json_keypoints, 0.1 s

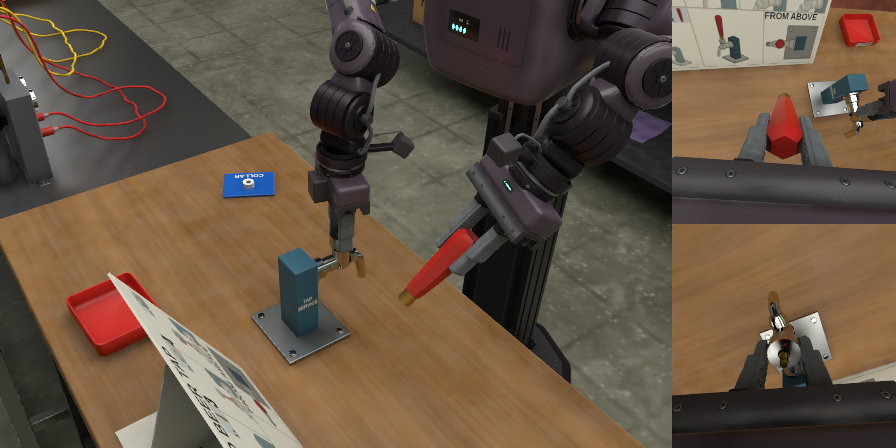R 501 39 150, 0 0 -100, 47 88 0, 32. L 537 259 266, 47 -39 -79, -42 -89 19, 30. Base. Camera 1106 616 812, -57 -55 -61, -70 71 0
{"right": {"points": [500.9, 38.8, 269.9, 488.7, 16.2, 149.9, 513.1, 62.1, 150.0]}, "left": {"points": [480.1, 306.2, 361.0, 526.1, 236.9, 271.1, 547.0, 280.9, 261.6]}, "base": [0.0, 0.0, 0.000]}

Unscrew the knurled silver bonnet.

{"right": {"points": [501.0, 38.2, 269.2, 486.3, 10.5, 149.1, 515.5, 66.3, 149.2]}, "left": {"points": [480.4, 306.1, 361.1, 532.6, 249.9, 268.4, 541.1, 267.6, 264.6]}}
